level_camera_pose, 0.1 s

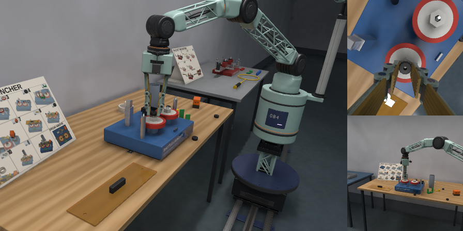R -46 404 1103, 0 100 -1, 100 0 -2, 28. Base. Camera 570, 3 36 93, 100 -9 0
R489601526500600499600500498028 B500500500

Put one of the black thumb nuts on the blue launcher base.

R489601526501600499593499462000
